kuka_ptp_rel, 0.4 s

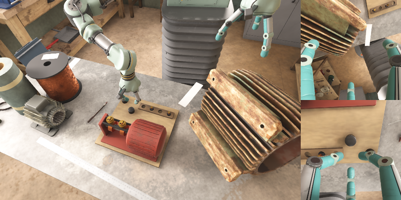R joints 77 49 -103 107 -130 83 -8, 445 -259 79, 0 0 -100, -70 -72 0, 39, tips 0 -27 146, 24 14 146, -24 14 147. L joints 113 36 -88 112 -108 120 -53, 417 147 418, 0 0 -100, 0 -100 0, 142, tips 0 82 147, 71 -41 147, -71 -41 147. Torso joints 342. Camera 964 -51 768, -59 -14 -79, -16 99 -5

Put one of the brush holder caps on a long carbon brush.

R: PTP_REL {A1 0.74, A2 -0.69, A3 -0.76, A4 -2.03, A5 1.50, A6 -0.93, A7 -6.13}
